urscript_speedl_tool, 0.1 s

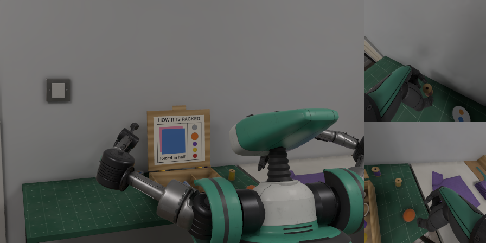R 354 599 1510, -24 97 -7, 43 17 89, 25, tips 15 19 125, 15 75 125, 6 44 74, -10 40 66, -21 39 59. L -215 680 1556, 20 91 37, 95 -8 -30, 24, tips 15 -19 124, 15 -74 126, 7 -43 75, -10 -40 66, -21 -39 59. Base. Camera 1502, 2 28 96, 100 -8 0

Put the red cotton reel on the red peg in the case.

speedl(in_tool([0.000, 0.000, 0.000, 0.00, 0.00, 0.00]), a=5) # right
rq_move(189) # right
set_thumb([0.000, 0.000, 0.000]) # right
set_index([0.000, 0.000, 0.000]) # right
set_middle([0.000, 0.000, 0.000]) # right
set_ring([0.000, 0.000, 0.000]) # right
set_little([0.000, 0.000, 0.000]) # right
speedl(in_tool([0.000, 0.000, 0.000, 0.00, 0.00, 0.00]), a=5) # left
rq_move(197) # left
set_thumb([-0.001, -0.019, 0.010]) # left
set_index([0.000, 0.044, 0.003]) # left
set_middle([0.000, 0.000, 0.000]) # left
set_ring([0.000, 0.000, 0.000]) # left
set_little([0.000, 0.000, 0.000]) # left
set_base([0.000, 0.000, 0.00])
